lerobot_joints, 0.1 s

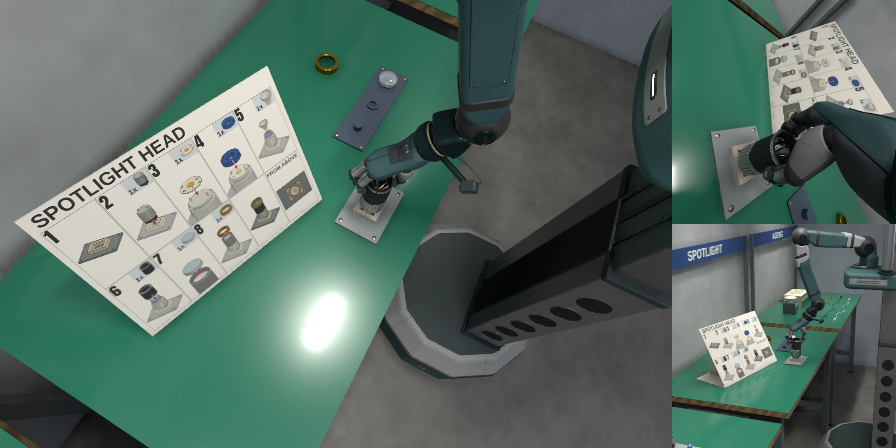R joints -23 75 126 -59 -13, 390 147 111, 9 -11 -99, 84 55 1, 48, tips 14 14 124, 24 77 126, 7 77 125. Torso joints 907. Camera 345 534 757, 11 -39 -92, -89 -45 8
{"j1.pos": -22.8, "j2.pos": 75.0, "j3.pos": 126.0, "j4.pos": -59.2, "j5.pos": -13.2, "grip.pos": 50, "thumb_x.pos": 13.9, "thumb_y.pos": 14.3, "thumb_z.pos": 124.2, "index_x.pos": 24.2, "index_y.pos": 77.3, "index_z.pos": 125.6, "middle_x.pos": 6.7, "middle_y.pos": 76.7, "middle_z.pos": 124.8, "t1.pos": 907.5}

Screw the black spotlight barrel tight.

{"j1.pos": -20.3, "j2.pos": 75.6, "j3.pos": 126.2, "j4.pos": -59.7, "j5.pos": 11.4, "grip.pos": 35, "thumb_x.pos": 16.1, "thumb_y.pos": 24.9, "thumb_z.pos": 122.6, "index_x.pos": 23.5, "index_y.pos": 71.9, "index_z.pos": 125.0, "middle_x.pos": 6.7, "middle_y.pos": 73.0, "middle_z.pos": 124.0, "t1.pos": 907.5}
